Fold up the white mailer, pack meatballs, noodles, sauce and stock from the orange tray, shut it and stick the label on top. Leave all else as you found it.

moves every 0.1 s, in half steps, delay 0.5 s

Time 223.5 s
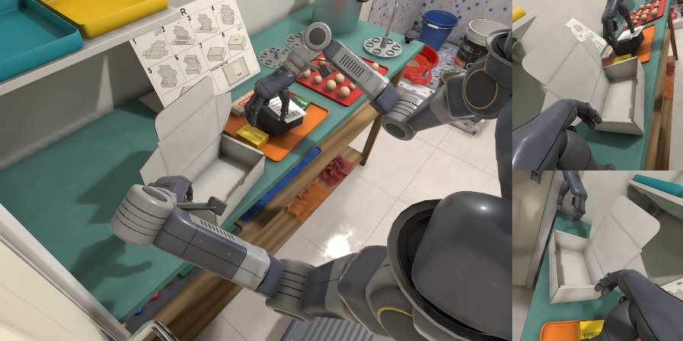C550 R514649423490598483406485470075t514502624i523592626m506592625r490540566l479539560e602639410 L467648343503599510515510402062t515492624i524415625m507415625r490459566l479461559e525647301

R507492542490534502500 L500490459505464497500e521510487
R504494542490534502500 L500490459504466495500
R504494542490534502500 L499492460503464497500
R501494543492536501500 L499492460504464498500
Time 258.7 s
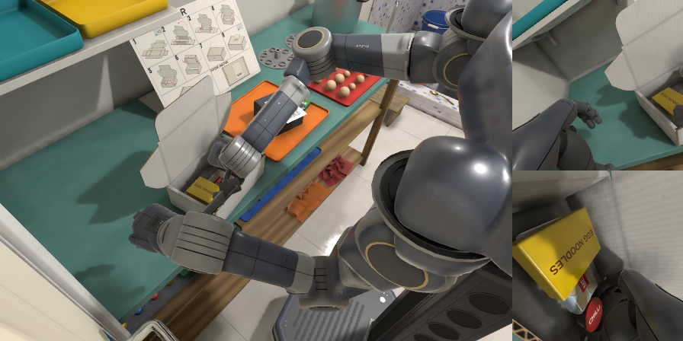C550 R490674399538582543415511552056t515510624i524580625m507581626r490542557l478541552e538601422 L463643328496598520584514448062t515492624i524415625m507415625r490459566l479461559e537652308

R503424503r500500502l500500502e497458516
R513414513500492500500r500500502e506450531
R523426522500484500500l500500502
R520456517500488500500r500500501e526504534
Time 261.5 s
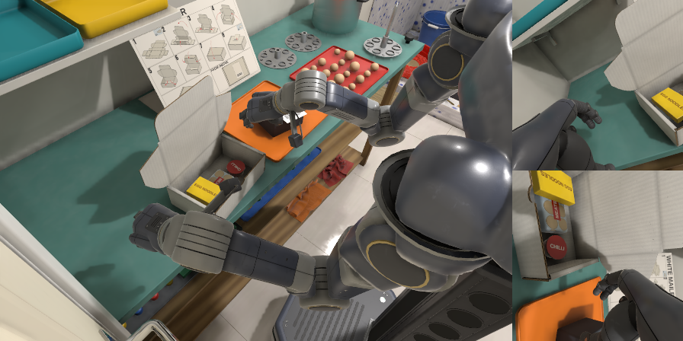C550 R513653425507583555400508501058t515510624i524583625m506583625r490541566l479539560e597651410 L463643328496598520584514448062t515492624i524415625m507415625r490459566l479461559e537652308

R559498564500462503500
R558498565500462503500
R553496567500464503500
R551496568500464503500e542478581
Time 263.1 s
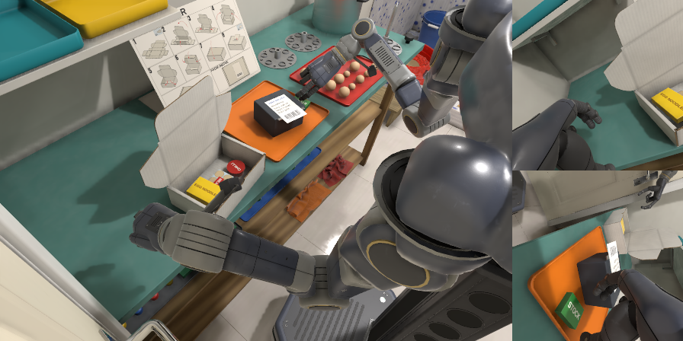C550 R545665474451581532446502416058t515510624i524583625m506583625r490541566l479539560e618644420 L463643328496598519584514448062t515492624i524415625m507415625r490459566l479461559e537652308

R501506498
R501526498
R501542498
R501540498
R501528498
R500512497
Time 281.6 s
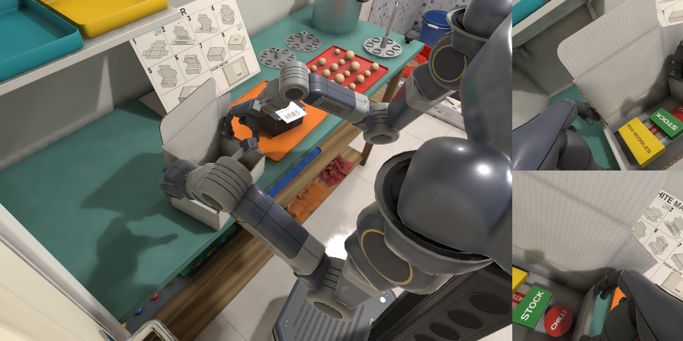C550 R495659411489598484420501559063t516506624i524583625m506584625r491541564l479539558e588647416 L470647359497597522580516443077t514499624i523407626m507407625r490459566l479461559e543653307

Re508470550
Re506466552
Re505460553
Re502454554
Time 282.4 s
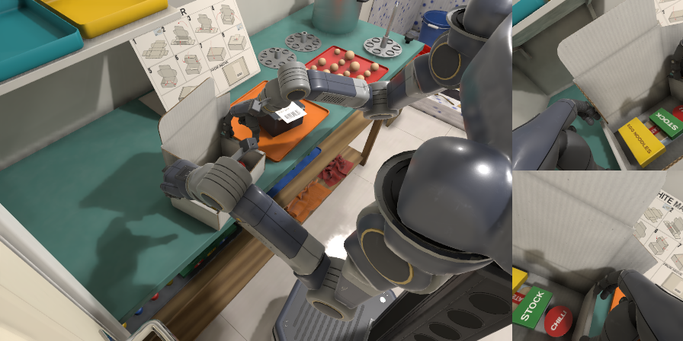C550 R494659411489598484420501559064t515506624i524585625m506585625r491541564l478539558e589637433 L470647359497597522580516443078t514500624i524406625m507407625r490459566l479461559e543653307

hold
L497520500500498500500
L494542501
L496548499500498500500
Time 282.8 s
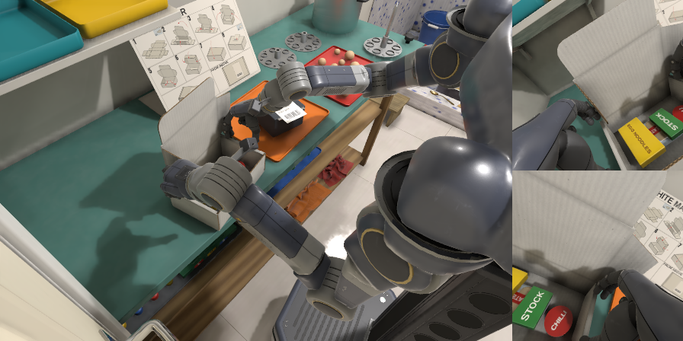C550 R494659411489598484420501559064t515506624i524585625m506585625r491541564l478539558e588629441 L470647359497597522580516443077t514500624i524407626m507407625r490459566l479461559e543653307

L496542499500496500500
L497534500
L499528502i500499499
L500526500
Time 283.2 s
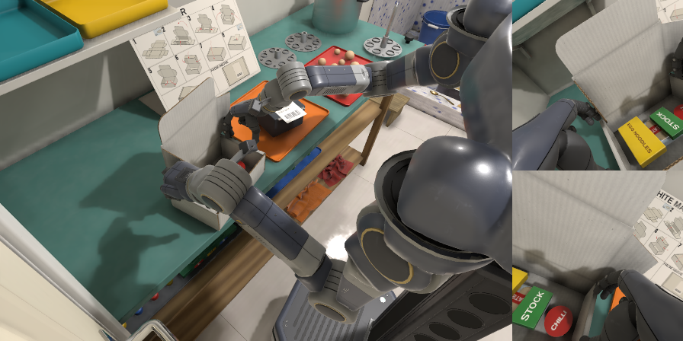C550 R494659411489598484420501559064t515506624i524585625m506585625r491541564l478539558e588629441 L469652359497597522581516443077t514500624i524408626m507407625r490459566l479461559e545654304

R503506500r500500501 L502522501
R501478498t500502501m500501501l500500501 L503516500
R500442500502500501500t500506500i500495500m500496500e479476516
R499412502502496501500t500513500i500487500m500488500e470460527
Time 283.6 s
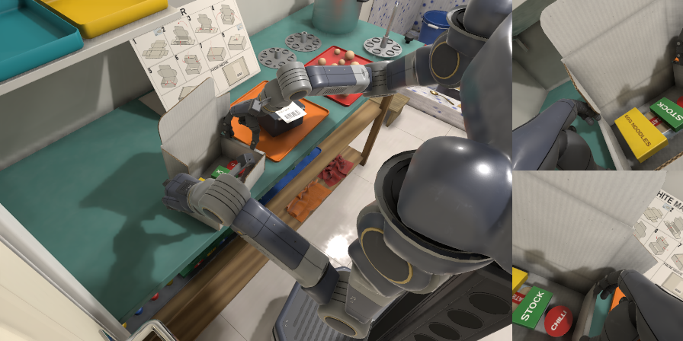C550 R494659411489598484420501559064t515506624i524585625m506585625r491541564l478539558e588629441 L468660359497597522582516445077t514500624i524408626m507407625r490459566l479461559e548654299

R500402503502494501500i500488500m500488500e467454527 Li500499501
R501398506499494502500t500503500i500499500m500499500e468450526 Li500499501
R501398511t500506499i500498499m500498499r500500499l501500499e470446524
R503400518500494500500t500502500i500498500m500497500r500500501l501500500e475444524 Lt501500500i500501501
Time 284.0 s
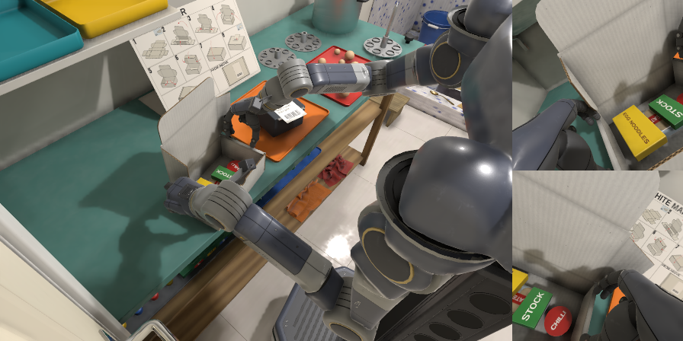C550 R495653411489598484420501559060t515509624i524584625m506584625r491541565l478539559e586627442 L468661359495597524582518445078t514500624i524407625m507407625r490459566l479461559e550654297

R505402525500494500500t500499500i500500501m500500501e481444523
R508404535500494500500t500502500i500498500m500498500r499500500e489446522
R507408542500494500500t500501500i500498500r499500500e495446519 Li500502500
R506412546500496500500t500503500m500497499e499448517
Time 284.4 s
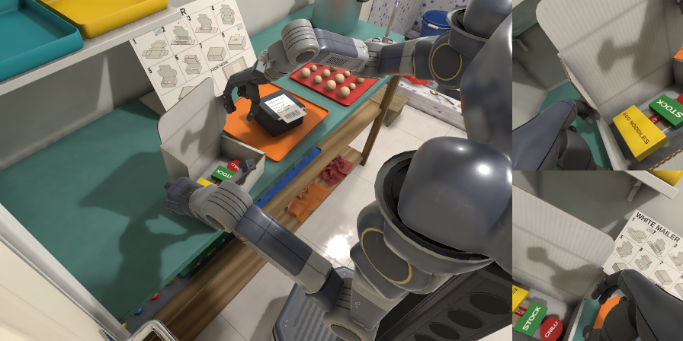C550 R495630413489598484418500557042t515519624i524575625m506576625r491541565l479539559e579616448 L468661359495597524582518445078t514500624i524405625m507407625r490459566l479461559e550654297

R499416546499496502500t500507499i500496499m500496499r500500498l500500498e494446513
R478432523499494502500t500501500i500499500m500499500r501500500l500500501 Lt501500500
R455452494500494500500t500498501i500501500m500501501r500500501
R438484462500494500500t500496501l500500501 Li500503500
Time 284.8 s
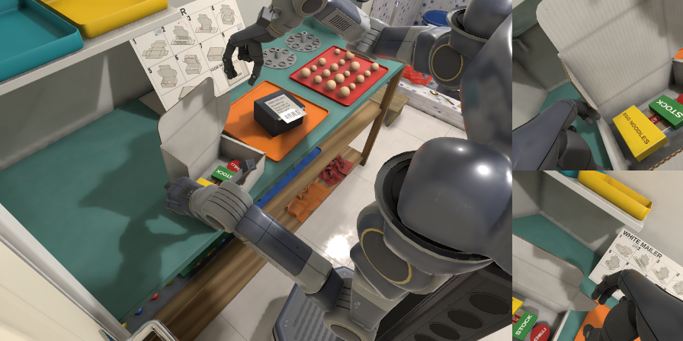C550 R496609420490598483415500552036t515522624i524572625m506573625r490541566l479539559e576603453 L468661359494597524582518445078t514500624i524406626m507407625r490459566l479461559e550655297

R430512440 Lt502500500
R434530433502496501500e446500471
R440540435502494501500e454508470 Li499503501
R454546449499496502500e466514475 L501512498i499504501
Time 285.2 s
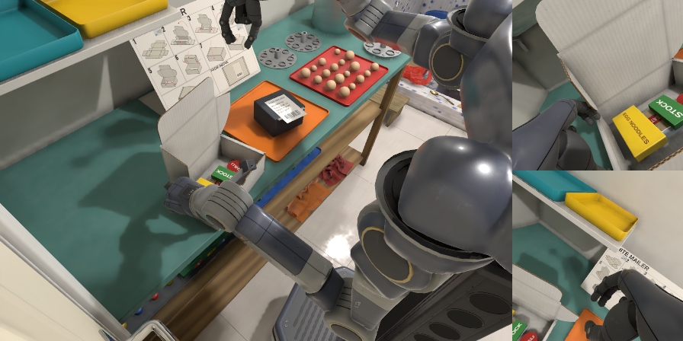C550 R491593425490598482413500549032t515524624i524571625m506571625r490540566l479539560e571593454 L468661359494597524582518445078t514500624i524405625m507407625r490459566l479461559e550655297

R469546462499498502500
R485530480
hold
Li499504501
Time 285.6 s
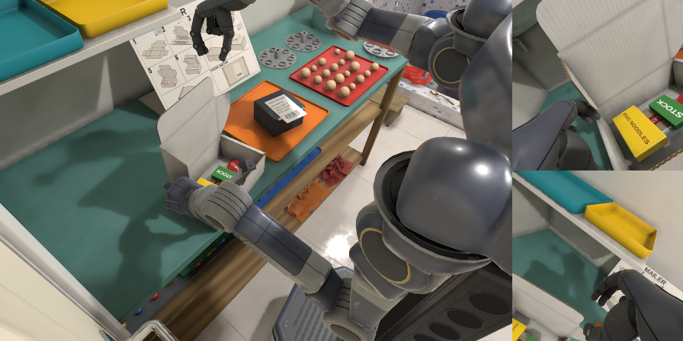C550 R477599411491598482411500545035t515522624i524572625m506572625r490540566l478539560e558592447 L468661359495597524582518445079t515500624i524406625m507407625r490459566l479461559e550654297

hold
hold
hold
R500500500 Lt501499500i499505500
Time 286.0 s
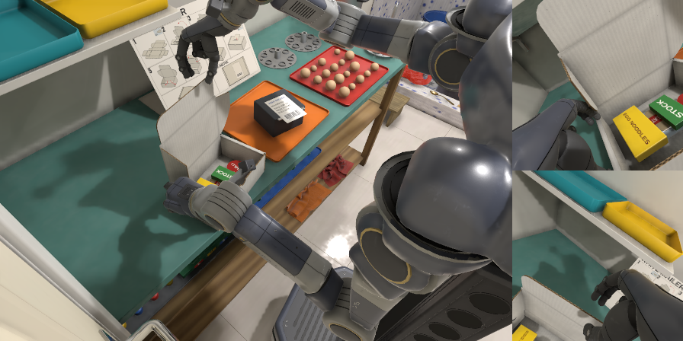C550 R472605406491598482410500544035t515522624i524572625m506572625r490540566l478539560e556595445 L468661359494597524582518445079t515500624i524406625m507407625r490459566l479461559e550655297

hold
R500500500
R500500500 Li499505501
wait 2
R498516499
R497532495 Li499506501
R497538495498500499500 Lt501499501
R497534495
R498520496
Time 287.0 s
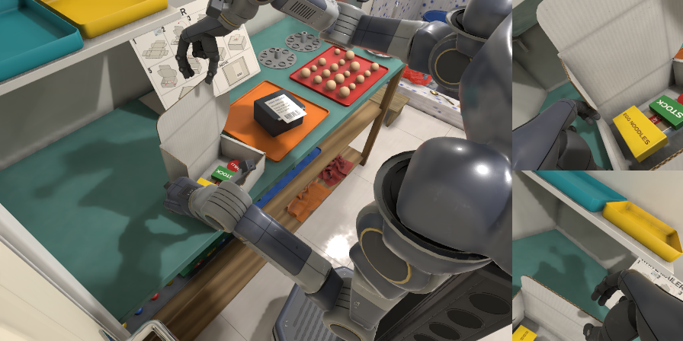C550 R472605406490598482410499544035t515522624i524572625m506572625r490540566l478539560e556595445 L468661359494597524582519445078t515500624i524406625m507407625r490459566l479461559e550655297

R500506497500502500500 Lt501498500
Li499503500m500501500
Rt500505500i500497500m500496500 Lt500494500i500504500m499504500r500500498l500499499
Rt500506500i500496500m500495500 Lt501490501i500506501m499505500r500500497l501500497
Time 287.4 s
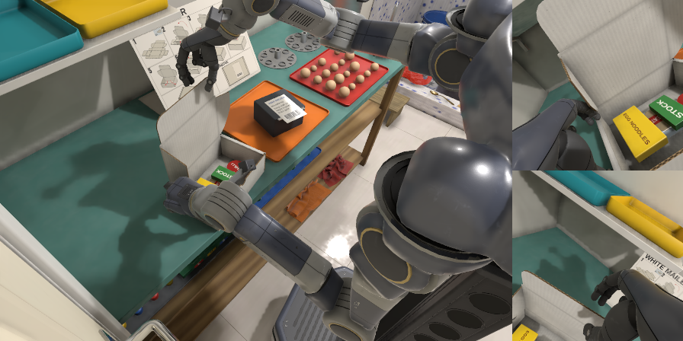C550 R472612405491598481410500544035t515522624i524572625m506572625r490540566l478539560e556600444 L468661359494597524582519445078t515500625i524406625m507407625r490459566l479461559e550655297

Ri500496500m500495500 Lt501492501i500505501m500503500l501499497
Rt500505500i500496500m500495500 Lt501498500i499504501m500499500r500500497
Rt500504500i500496500m500495500 Lt501502499i499503500r500500497l500500498
Rt500504500i500496500m500495500 Lt501504499m500497500r500499498l500499498
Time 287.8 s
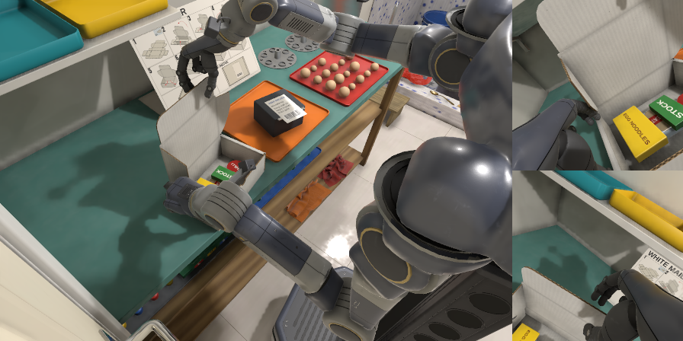C550 R471614405491598481411501545035t515522624i524572625m506571625r490540566l478539560e556600444 L468661359494597524582518445077t515499625i524406625m507408625r490459566l479461559e550655297

Rt500504500i500496500m500495500 Li500502500l500500499
Rt500504500i500496500m500495500 Lt501504500r500500501l500500501
Rt500505500i500496500m500494500 Lm500499500r500500502l500501502
Rt500505500i500496500m500494500
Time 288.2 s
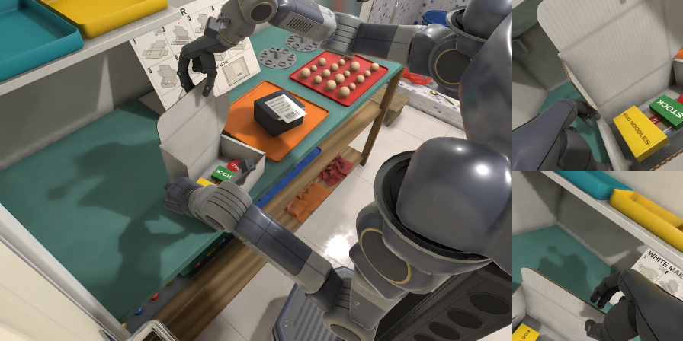C550 R471614405491598481411501545022t515529624i524566625m506565625r490540566l478539560e556600444 L468661359494597524582518445069t515493625i524406625m506411625r490459562l479460556e550655297

Rt500505500i500495500m500494500 Li499502501r500500502l501500502
Rt500505500i500495500m500495500 Lt500501500m500499500
Rt500502500i500495500m500499499
Rt500500499i500495500 Lr500500501l500500501
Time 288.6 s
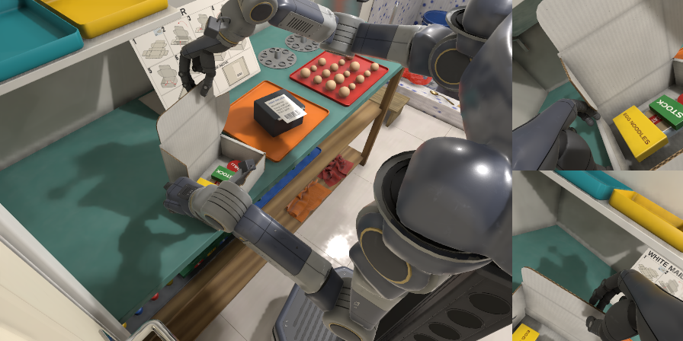C550 R471614405491598481411501545011t515534625i524561625m506558626r490540566l478539560e556600444 L468661359494597524582518445074t515496624i524406625m506408625r490459561l478460555e550655297

Rt500504499i500499500m500497499 Lt501501500
Rt500509498i499499499m500494499r500500499l500500499
Rt500513496i499498498m499494498r500500497l501500497 Li500501500
hold
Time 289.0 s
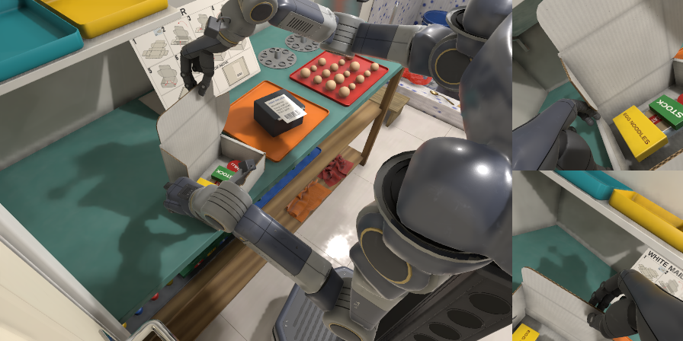C550 R471614405491598481411500545001t516538625i524555625m507553626r490540566l478539560e556600444 L468661359494597524582518445076t514498624i524406625m506407625r490459564l479460557e550655297

Rt501511497i499497499m499494497r500500497l501501497 Lr500501501
Rt501510497r500500497
Rl500500498
Rr500500497l500500498
